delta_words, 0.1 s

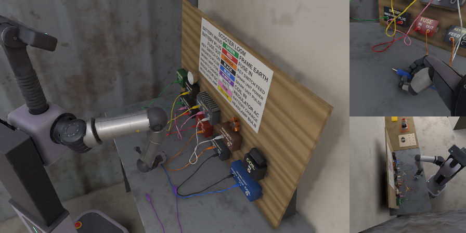R -93 1063 932, -22 81 55, 89 -7 46, 3, tips 16 27 90, 15 48 92, 5 36 62, -8 34 55. Base. Camera 1062, 0 65 76, 100 0 0

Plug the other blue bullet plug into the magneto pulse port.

R down 1 close 2t500502499i501496498m500500499r500500499 B500500500
